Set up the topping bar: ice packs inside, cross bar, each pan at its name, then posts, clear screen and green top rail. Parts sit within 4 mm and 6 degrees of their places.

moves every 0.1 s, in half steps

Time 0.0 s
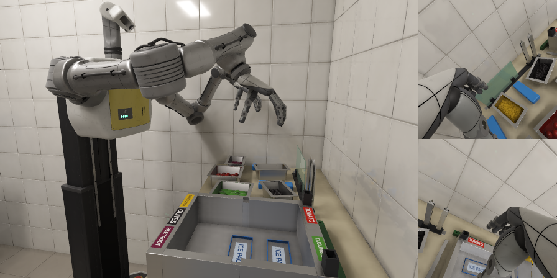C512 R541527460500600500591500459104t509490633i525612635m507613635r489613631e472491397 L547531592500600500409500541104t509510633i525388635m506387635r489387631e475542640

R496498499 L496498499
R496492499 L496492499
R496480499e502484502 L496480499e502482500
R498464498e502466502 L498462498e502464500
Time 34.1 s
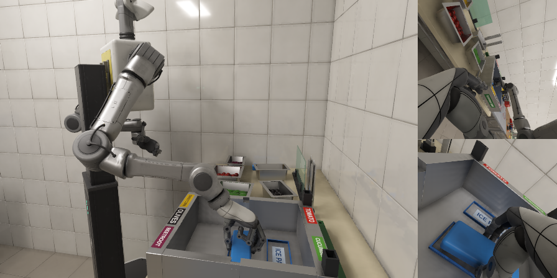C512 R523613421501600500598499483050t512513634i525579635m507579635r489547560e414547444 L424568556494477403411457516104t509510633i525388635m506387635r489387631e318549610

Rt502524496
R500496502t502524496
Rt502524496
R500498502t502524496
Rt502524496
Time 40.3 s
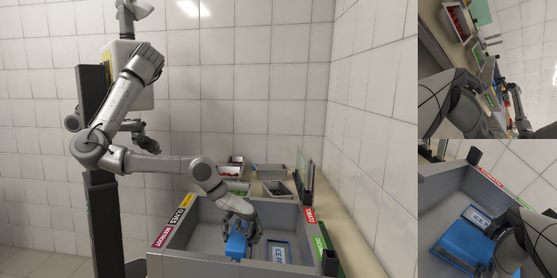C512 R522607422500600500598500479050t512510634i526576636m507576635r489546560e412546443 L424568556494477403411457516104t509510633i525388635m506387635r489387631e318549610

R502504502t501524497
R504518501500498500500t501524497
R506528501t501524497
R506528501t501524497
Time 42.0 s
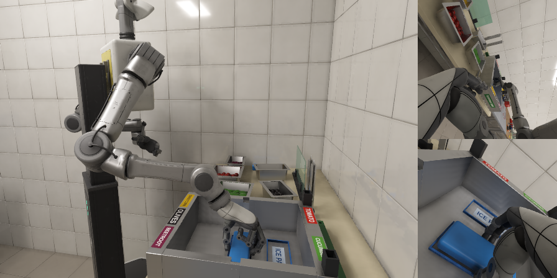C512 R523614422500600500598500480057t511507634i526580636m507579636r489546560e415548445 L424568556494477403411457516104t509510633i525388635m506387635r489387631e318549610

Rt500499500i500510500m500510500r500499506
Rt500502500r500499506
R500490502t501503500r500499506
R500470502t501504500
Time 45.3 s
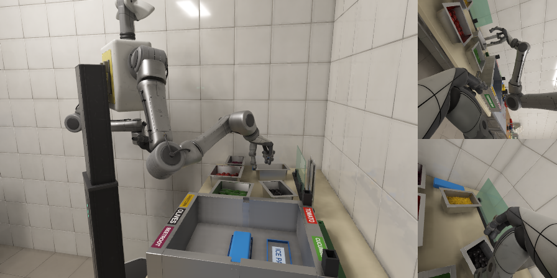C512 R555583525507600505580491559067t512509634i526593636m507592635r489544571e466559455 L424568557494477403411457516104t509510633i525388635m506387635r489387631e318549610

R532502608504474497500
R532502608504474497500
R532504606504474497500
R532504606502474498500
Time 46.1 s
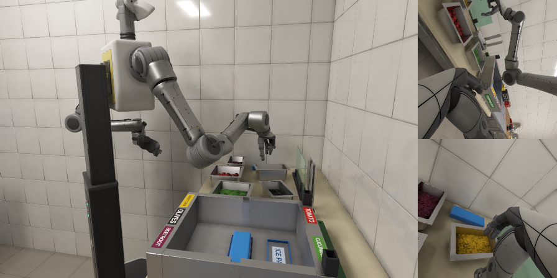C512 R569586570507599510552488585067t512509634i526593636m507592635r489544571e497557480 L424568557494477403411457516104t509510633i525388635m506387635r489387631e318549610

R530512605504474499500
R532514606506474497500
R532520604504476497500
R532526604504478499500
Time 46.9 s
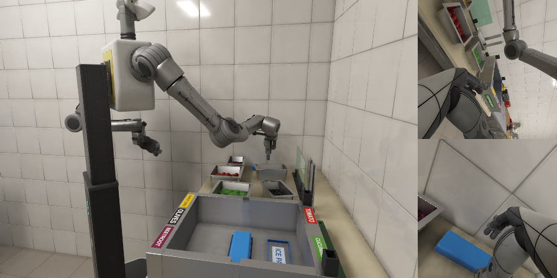C512 R582598611504599514526485596067t512509634i526593636m507592635r489544571e515547517 L424568557494476403411457516104t509510633i525388635m506387635r489387631e318549610

R506544525
R501532510
R498522500
hold
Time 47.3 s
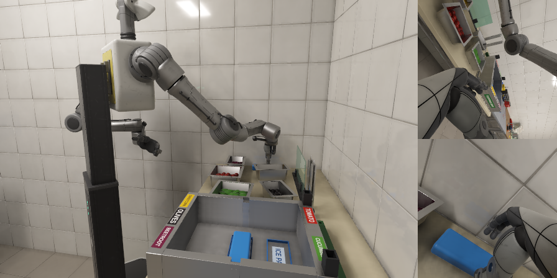C512 R583606615504599515525485596067t512509634i526593636m507592635r489544571e515546523 L424568557494477403411457516104t509510633i525388635m506387635r489387631e318549610

hold
hold
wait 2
R497498496
hold
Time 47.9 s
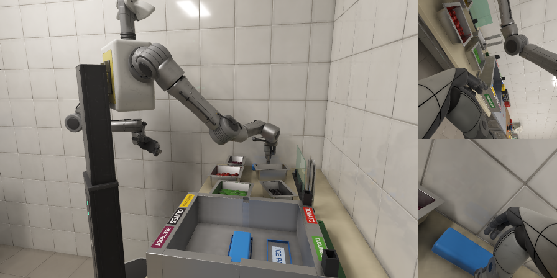C512 R583606615504599515525485595067t512509634i526593636m507592635r489544571e515546523 L424568557494477403411457516104t509510633i525388635m506387635r489387631e318549610

R497498496
hold
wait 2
R495508505500498500500
R489520510
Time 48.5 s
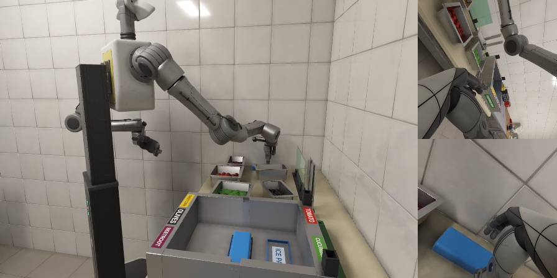C512 R583607615504599515525485596067t512509634i526593636m507592635r489544571e515546523 L424568557494477403411457516104t509510633i525388635m506387635r489387631e318549610

R489530510500498500500
R493534507t500502500i500499500m499499501
R497530505t501505500i500496499m499495500
R498524500t501505500i500496500m500495500
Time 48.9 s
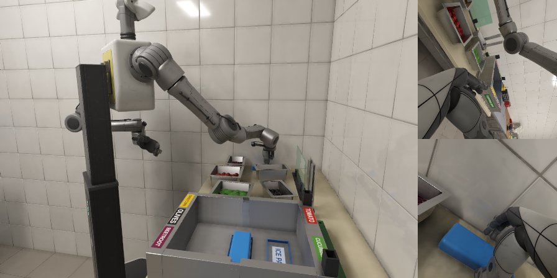C512 R581614616504599515524485596064t512511634i526591635m507591635r489544571e514546527 L424568557494476403411457516104t509510633i525388635m506387635r489387631e318549610

R498514498t501505500i500495500m500495500
R498506498t500499500i500495500m500495500
Ri500495500m500495500
Ri500495500m500495500
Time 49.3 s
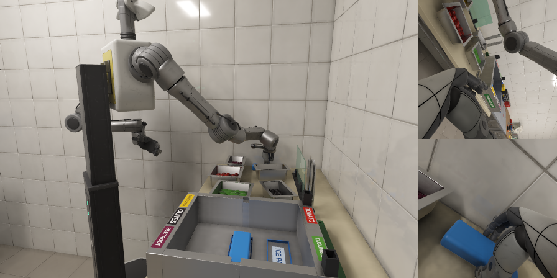C512 R581616616504599515524485596056t512513634i526585635m507584635r489544571e514546528 L424568557494477403411457516104t509510633i525388635m506387635r489387631e318549610

Ri500495500m501500500
Ri500495500m500501500
Ri500499500
Rt501509499i500497499m500495499r500500499
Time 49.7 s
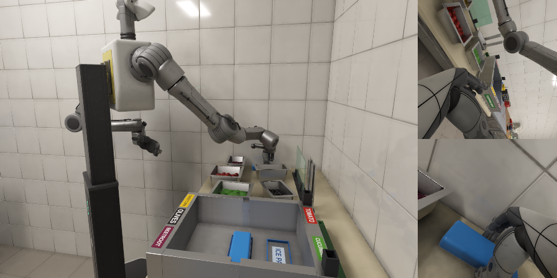C512 R581616617504599515524485596055t512511634i526581635m507584635r489544571e514546528 L424568557494476403411457516104t509510633i525388635m506387635r489387631e318549610

Rt501518498i499494499m500491498r500500497
Rt502524497i499490498m500489497
R498496498t501522497i499489498r500500497
R498480498t501522497i499487498m499488497r500500497
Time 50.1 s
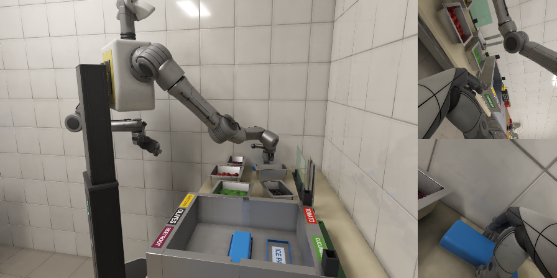C512 R581616616504599515524485596050t513515634i526581635m507581635r489544568e514546528 L424568557494476403411457516104t509510633i525388635m506387635r489387631e318549610

R497460494t501522497r500500497
R498430488502502500500t501523497r500500497
R494408475502504500500t501523497i499489498m500490498r500501497
R492398457500510500500t501524496r500501497
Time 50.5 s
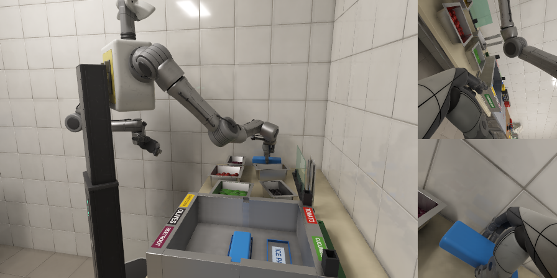C512 R581601613504599515526484595050t513514634i526580635m507580635r489544564e514548520 L424568557494476403411457516104t509510633i525388635m506387635r489387631e318549610

R489400439500516500500t501524496r500501497
R486412421500520500500t501524496r500501498
R482424408500522502500t501524496r500501498
R481438398500524502500t501524496r500502499
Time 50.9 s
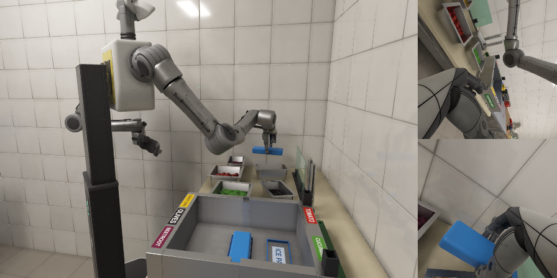C512 R578584597507599515540484590050t513514634i526580635m507580635r489546561e511552503 L424568557494477403411457516104t509510633i525388635m506387635r489387631e318549610

R480450394500526502500t501524496
R480460390500526500500t501524496e457520426
R479466388498524500500t501524496e455518426
R479474384498524500500t501524496
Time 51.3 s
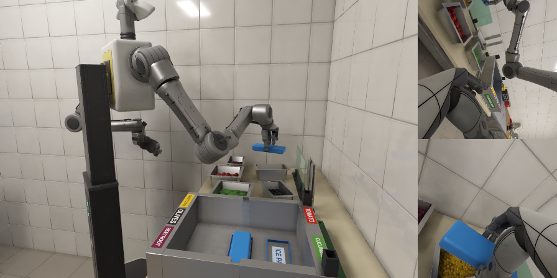C512 R574576574509599513555484582050t513514634i526580635m507580635r489547560e502556486 L424568557494477403411457516104t509510633i525388635m506387635r489387631e318549610

R481478384498524502500t501524496
R481484384500526502500t501524496
R478486382500526500500t501524496
R478488382498526500500t501524496m499490497
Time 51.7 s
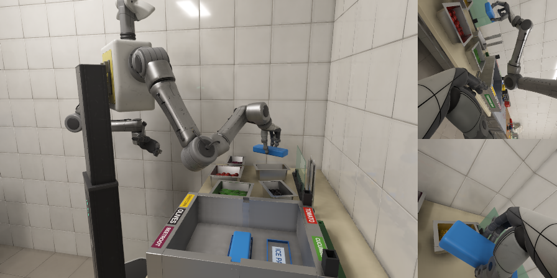C512 R571573550512599512569483570050t513514634i526580635m507580635r489547560e491557471 L424568557494477403411457516104t509510633i525388635m506387635r489387631e318549610

R478488382498524502500t501524496
R479492384498524502500t501524496
R479494384498526500500t501524496
R479494384498526500500t501524496
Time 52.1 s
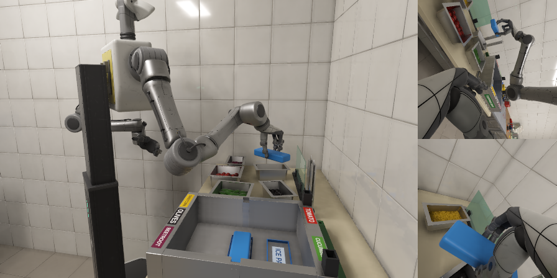C512 R567572526513599509581484556050t513514634i526580635m507580635r489547560e478556457 L424568557494477403411457516104t509510633i525388635m506387635r489387631e318549610

R479492384500526500500t501524496e430492454
R478492382498526500500t501524496e431492458
R479494384498526500500t501524496
R479494384498524500500t501524496
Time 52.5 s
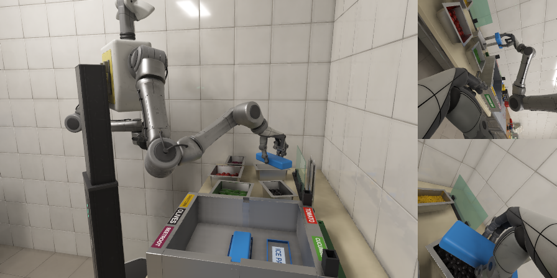C512 R563571504514599507589484543050t513514634i526580635m507580635r489547560e463554448 L424568557494477403411457516104t509510633i525388635m506387635r489387631e318549610

R479494384500524500500t501524496
R478496382498526500500t501524496
R479498384498526500500t501524496
R479500384498526500500t501524496
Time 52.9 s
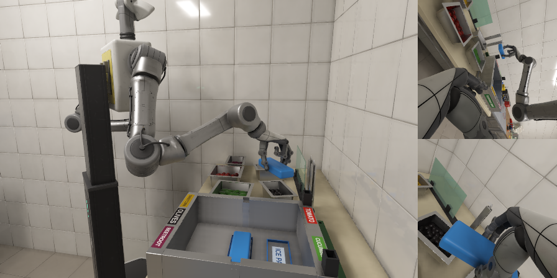C512 R559570477515599505596484525050t513514634i526580635m507580635r489547560e450551440 L424568557494477403411457516104t509510633i525388635m506387635r489387631e318549610

R479502386498526500500t501524496
R479506386498526500500t501524496
R479510386500526500500t501524496
R479516388500526500500t501524496
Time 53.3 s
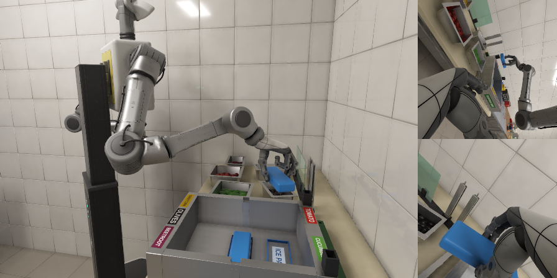C512 R555572453516599502599484507050t513514634i526580635m507580635r489547560e439547437 L424568557494477403411457516104t509510633i525388635m506387635r489387631e318549610

R479522388498526500500t501524496
R480530392498526500500t501524496
R481540398498524500500t501524496
R484556405498522500500t501524496
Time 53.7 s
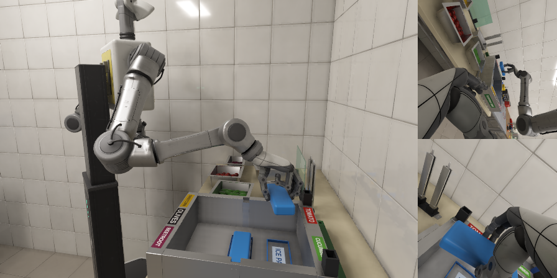C512 R551580430515599499598485490050t513514634i526580635m507580635r489547560e433547437 L424568557494477403411457516104t509510633i525388635m506387635r489387631e318549610

R485572415498520500500t501524496
R488588433498516500500t501524496
R491594451498510500500t501524496
R494584475498506500500t500524496
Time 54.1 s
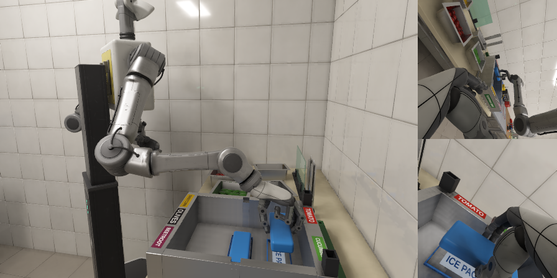C512 R549598416515599498597485480050t513514634i526580635m507580635r489547560e432550441 L424568556494477403411457516104t509510633i525388635m506387635r489387631e318549610

R499564490t500524496
R500544500t500524496
R500528502t500524496
Rt500524496
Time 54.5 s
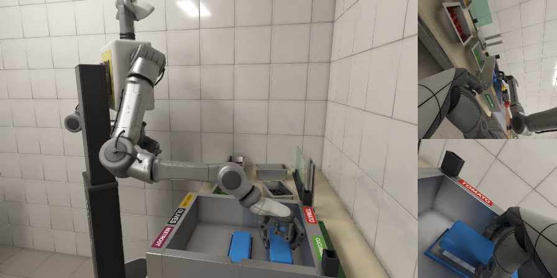C512 R549607416515599497597485479050t513514634i526580635m507580635r489547560e433553444 L424568557494477403411457516104t509510633i525388635m506387635r489387631e318549610

R499502504t500524496
Rt500524496
Rt500524496
Rt500524496
Rt500524496
R501496504t500524496
Rt500524496
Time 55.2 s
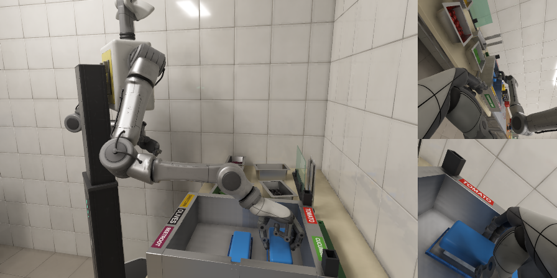C512 R549607416515599497597485479050t513514634i526580635m507580635r489547560e433554445 L424568556494477403411457516104t509510633i525388635m506387635r489387631e318549610

R501496504t500524496
Rt500524496
Rt500524496
Rt500524496
R500504502500498498500t500524496
R502518502500494498500t500524496
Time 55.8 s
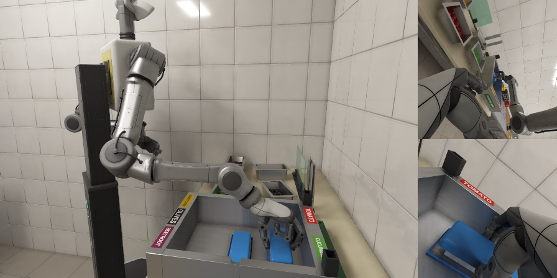C512 R549608416515599497597484480050t513514634i526580635m507580635r489547560e433554445 L424568557494477403411457516104t509510633i525388635m506387635r489387631e318549610

R504528501500492500500t500524496m500490497
R504528499500492500500t500524496
R504520501500494500500t500524496
Rt500524496
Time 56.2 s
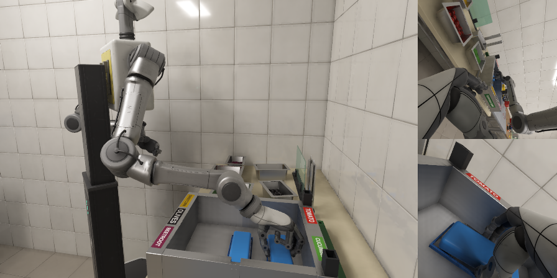C512 R549613416517599498597483485050t512513634i526579635m507580635r489547560e434553444 L424568557494477403411457516104t509510633i525388635m506387635r489387631e318549610

R504506501t500524496
Rt500524496i498491499
Rt500524496m500492498
R502498502500500500500t500524496
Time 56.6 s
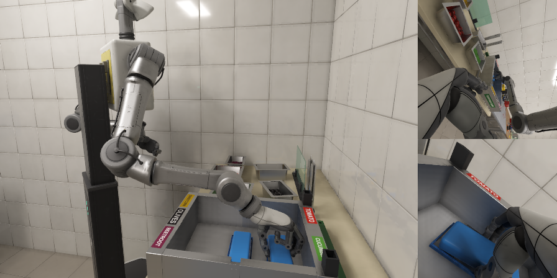C512 R549613416517598497597483485050t512513634i525579635m507579635r489547560e434553444 L424568557494477403411457516104t509510633i525388635m506387635r489387631e318549610

Rt500524496i499491498
R502500500t500525496
Rt500524496
R500498502500500500500t500524496
Rt500524496
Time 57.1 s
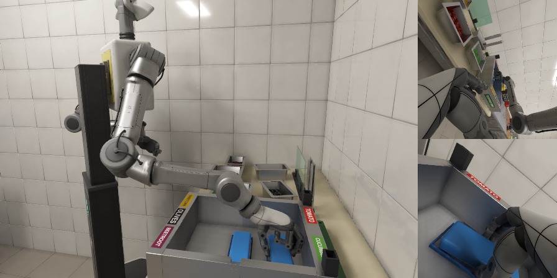C512 R549613416518598497597482485050t512513634i525579635m508580635r489547560e434553444 L424568557494477403411457516104t509510633i525388635m506387635r489387631e318549610

Rt500524496m499491498
Rt500524496
Rt500524496
R500496502500500500500t500524496
Rt500524496
Rt499524496
Rt499524496
R500498502t499515498i500494499m500494498
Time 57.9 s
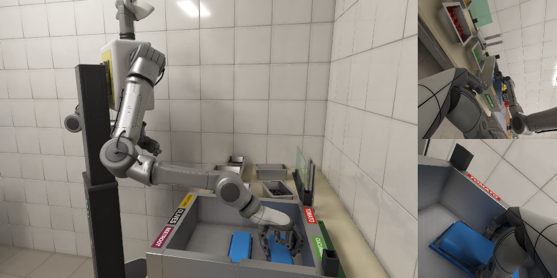C512 R550613416518598497597482485050t513513634i525580635m507580635r489547560e433553444 L424568556494477403411457516104t509510633i525388635m506387635r489387631e318549610

Rt500502500i500499500m500499500
Rt500499500i500501500m500501500
hold
Rt500501500i500501500m500502500
Rt500501500i500502500
R500498502t500497500i500504500m500506500
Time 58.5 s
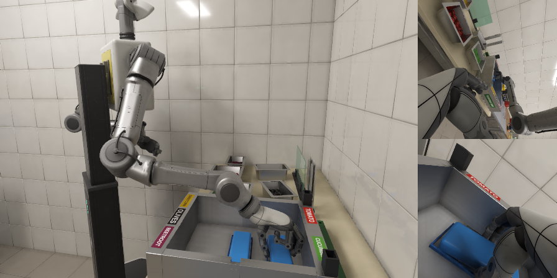C512 R549613416518598497597481485054t512510634i526581635m507581635r489547560e433553444 L424568556494477403411457516104t509510633i525388635m506387635r489387631e318549610

Ri500508500m500511500r500498504
Rm500512500r500499505
Rt500501500m499512500r500499506
R504490501500500502500t500503500m499511500r500499506
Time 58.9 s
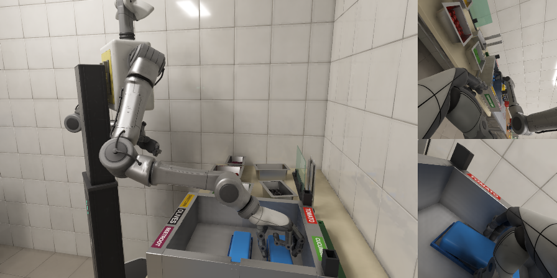C512 R549613416518598497597481485063t512508634i526589635m507586635r489546565e433553444 L424568556494477403411457516104t509510633i525388635m506387635r489387631e318549610

R508476501501498506500t501504500i500501500m499510499
R510468501m499510499r500498504
Rr500499502
R510488501500500502500m500512499
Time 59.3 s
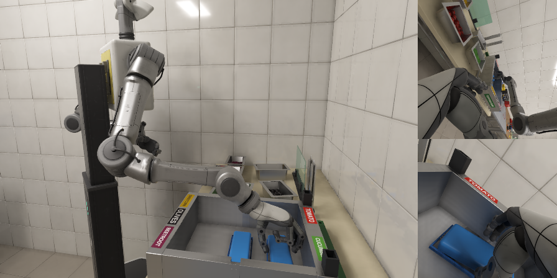C512 R548610416516599498597483485060t512512634i526589635m506587635r489543571e433552442 L424568556494477403411457516104t509510633i525388635m506387635r489387631e318549610

hold
Rm500512499
R510486502m500513499
R510468502
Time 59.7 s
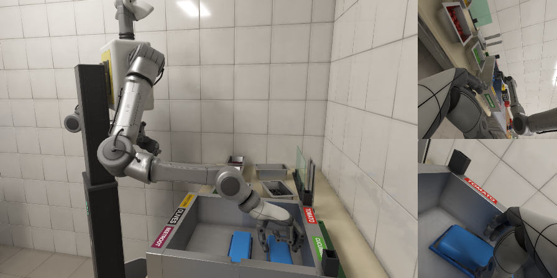C512 R548609416516599498597484485060t512512634i526589635m507588635r489543571e433552442 L424568556494477403411457516104t509510633i525388635m506387635r489387631e318549610

R512444502m500514499
R512424500
R510418501
R508424501
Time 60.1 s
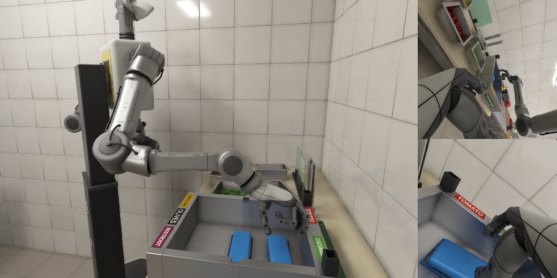C512 R550596416517599498597483485064t512512634i526590635m507596635r489543571e432547438 L424568557494477403411457516104t509510633i525388635m506387635r489387631e318549610

R503446504m500501500
R498470502m500491501
R498488502m500490501
R498496502
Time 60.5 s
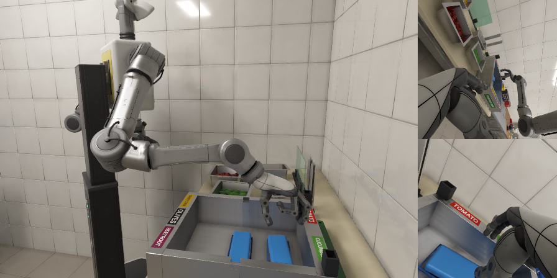C512 R550589416516599498598484485062t512512634i526590635m507591635r489543571e431544435 L424568557494477403411457516104t509510633i525388635m506387635r489387631e318549610

Rm500497500
B497500497
B488500484
B476501468
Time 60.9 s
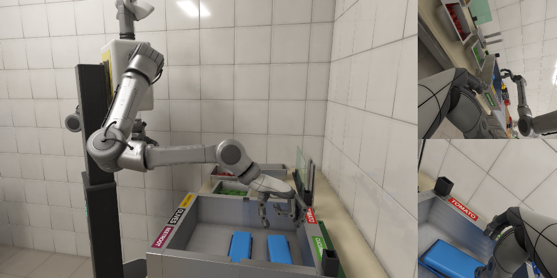C512 R545589411515599497597485482061t512512634i526590635m507590635r489543571e428544434 L423568555491476403412456519104t509510633i525388635m506387635r489387631e318549610

B468502458
B471502463
B483501479
hold
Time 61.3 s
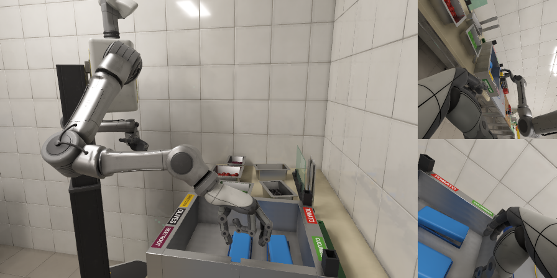C512 R521588394516599497595484474061t512512634i526590635m507590635r489543571e407544427 L411567547483477404413457526104t509510633i525388635m506387635r489387631e315549613

hold
hold
hold
hold
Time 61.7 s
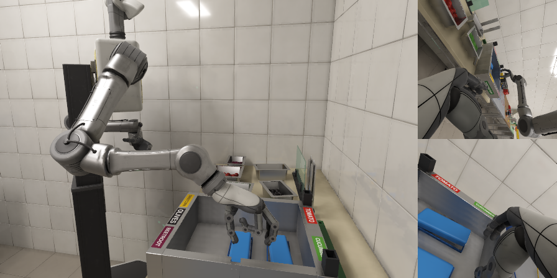C512 R524589395515599496595485474061t512512634i526590635m507590635r489543571e408544427 L415568549483476404414456526104t509510633i525388635m506387635r489387631e315549613

hold
hold
hold
hold
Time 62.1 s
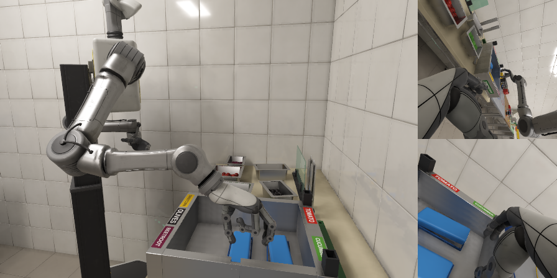C512 R523589395515599496595484474061t512512634i526590635m507590635r489543571e407544427 L414568548483477404414457526104t509510633i525388635m506387635r489387631e315549613

hold
R508486511
R522476525t500498500i500502500m500502500
R543482546498496498500t499497500i500503500m500503500
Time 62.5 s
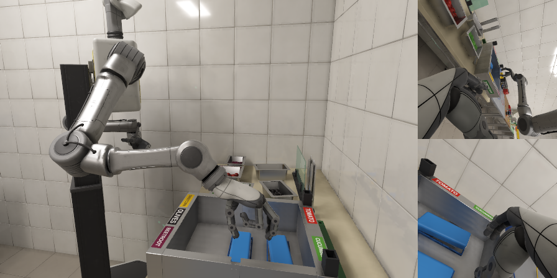C512 R526586398515599496595484475063t512511634i526591635m507591635r489543571e409545427 L414568548483477404414457526104t509510633i525388635m506387635r489387631e315549613

R560500562497494496500
R569512573497492492500
R572518574497490492500
R570526575497490492500
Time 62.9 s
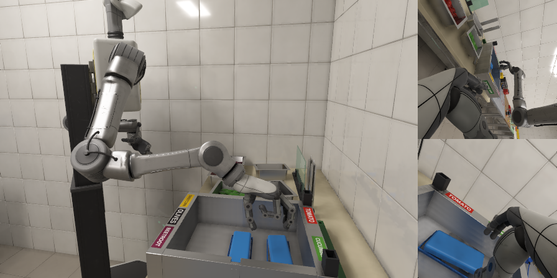C512 R541589412520598495596480481067t512509634i526592635m507593635r489543571e419552432 L414568549483477404414457526104t509510633i525388635m506387635r489387631e315549613

R565534569499490494500
R553550557499492494500
R539560543497494494500
R520558525
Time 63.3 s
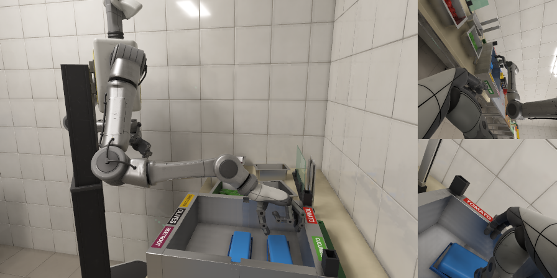C512 R551600423523597495596476486066t512509634i526592635m507590635r489543571e428558440 L414568548483477404414457526104t509510633i525388635m506387635r489387631e315549613

R506542511500498498500
R501524504
Rm500505500
R502500500
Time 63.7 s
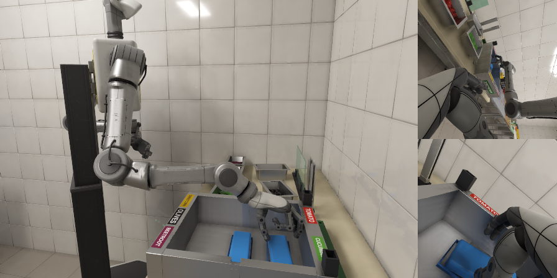C512 R551604424525597495596475486066t512509634i526592635m507590635r489543571e429560443 L414568548483477404414457526104t509510633i525388635m506387635r489387631e315549613

Rm500505500
R502500498
R501510492m501506500
R498520488502498502500m501507501
R500532488
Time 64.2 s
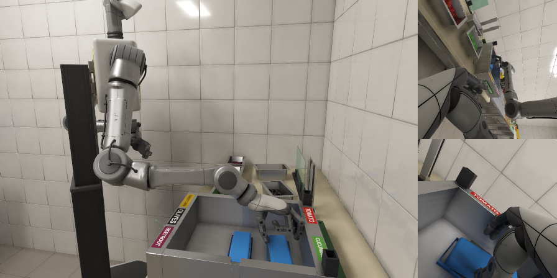C512 R551606423525597496596475487066t512509634i526592635m508591635r489543571e429560443 L414568549483477404414457526104t509510633i525388635m506387635r489387631e315549613

R501536490t500502500i500498500m499501500
R501536494t500501500i500495500m499495500
R504528497t500501500i500495500
R502516500i500495500m500495500
